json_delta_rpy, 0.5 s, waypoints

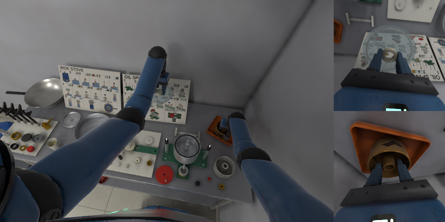R 675 -257 56, 34 -2 -94, 7 100 0, 43. L 687 156 300, 0 0 -100, 10 100 0, 39. Base. Camera 103 13 951, 58 10 -81, 17 -98 0

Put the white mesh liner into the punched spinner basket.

{"right": {"position": {"x": -37.4, "y": 0.8, "z": 51.2}, "rotation": {"roll": 0.3, "pitch": 3.6, "yaw": -0.5}}, "left": {"position": {"x": -0.3, "y": 0.0, "z": 0.5}, "grip": 0.00}, "base": {"forward": 0.2, "left": 0.0, "turn_left": 0.0}}
